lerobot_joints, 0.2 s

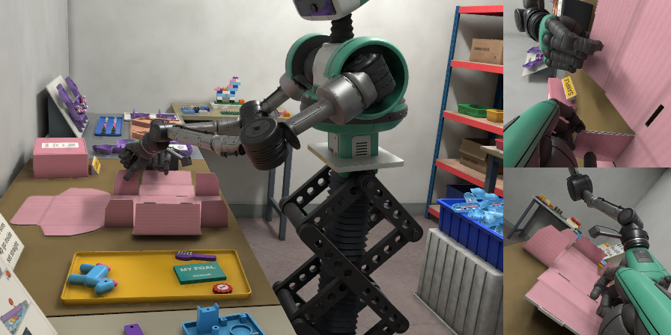R joints 38 33 -25 62 109 -87 -95, 498 -186 28, -2 52 -86, -3 85 52, 27, tips 16 18 107, 16 76 108, 6 44 75, -10 40 66, -21 39 59. L joints 63 12 -71 70 52 -36 -50, 619 -99 54, 63 -1 -77, 0 100 -1, 7, tips 18 -30 107, 18 -60 109, 7 -44 64, -10 -42 58, -23 -42 51. Torso joints 256. Base. Camera 546 1434 495, -18 -95 -25, -98 17 6
{"right_j1.pos": 37.8, "right_j2.pos": 33.5, "right_j3.pos": -24.9, "right_j4.pos": 61.6, "right_j5.pos": 108.8, "right_j6.pos": -87.5, "right_j7.pos": -95.1, "right_grip.pos": 28, "right_thumb_x.pos": 15.7, "right_thumb_y.pos": 17.9, "right_thumb_z.pos": 106.6, "right_index_x.pos": 16.2, "right_index_y.pos": 76.4, "right_index_z.pos": 107.7, "right_middle_x.pos": 6.1, "right_middle_y.pos": 43.7, "right_middle_z.pos": 74.6, "right_ring_x.pos": -9.8, "right_ring_y.pos": 40.1, "right_ring_z.pos": 66.0, "right_little_x.pos": -21.4, "right_little_y.pos": 38.6, "right_little_z.pos": 59.3, "left_j1.pos": 62.5, "left_j2.pos": 11.8, "left_j3.pos": -70.7, "left_j4.pos": 69.5, "left_j5.pos": 52.3, "left_j6.pos": -35.7, "left_j7.pos": -49.6, "left_grip.pos": 7, "left_thumb_x.pos": 17.7, "left_thumb_y.pos": -29.9, "left_thumb_z.pos": 107.2, "left_index_x.pos": 18.5, "left_index_y.pos": -60.1, "left_index_z.pos": 108.7, "left_middle_x.pos": 6.7, "left_middle_y.pos": -44.0, "left_middle_z.pos": 64.5, "left_ring_x.pos": -10.1, "left_ring_y.pos": -42.1, "left_ring_z.pos": 57.5, "left_little_x.pos": -22.7, "left_little_y.pos": -41.6, "left_little_z.pos": 51.5, "t1.pos": 256.3, "forward.pos": 0.0, "left.pos": 0.0, "turn_left.pos": 0.0}

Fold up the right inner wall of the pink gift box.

{"right_j1.pos": 37.8, "right_j2.pos": 33.5, "right_j3.pos": -24.9, "right_j4.pos": 61.7, "right_j5.pos": 108.8, "right_j6.pos": -87.5, "right_j7.pos": -95.1, "right_grip.pos": 29, "right_thumb_x.pos": 15.7, "right_thumb_y.pos": 16.9, "right_thumb_z.pos": 106.6, "right_index_x.pos": 16.2, "right_index_y.pos": 76.4, "right_index_z.pos": 107.8, "right_middle_x.pos": 6.6, "right_middle_y.pos": 43.5, "right_middle_z.pos": 74.0, "right_ring_x.pos": -9.9, "right_ring_y.pos": 40.0, "right_ring_z.pos": 66.0, "right_little_x.pos": -20.7, "right_little_y.pos": 38.8, "right_little_z.pos": 58.9, "left_j1.pos": 62.6, "left_j2.pos": 11.8, "left_j3.pos": -70.7, "left_j4.pos": 69.5, "left_j5.pos": 52.3, "left_j6.pos": -35.7, "left_j7.pos": -49.6, "left_grip.pos": 28, "left_thumb_x.pos": 15.7, "left_thumb_y.pos": -16.7, "left_thumb_z.pos": 108.1, "left_index_x.pos": 15.9, "left_index_y.pos": -75.1, "left_index_z.pos": 107.6, "left_middle_x.pos": 6.6, "left_middle_y.pos": -43.6, "left_middle_z.pos": 70.2, "left_ring_x.pos": -10.1, "left_ring_y.pos": -40.7, "left_ring_z.pos": 62.9, "left_little_x.pos": -21.5, "left_little_y.pos": -39.3, "left_little_z.pos": 56.4, "t1.pos": 256.2, "forward.pos": 0.0, "left.pos": -0.1, "turn_left.pos": 0.0}
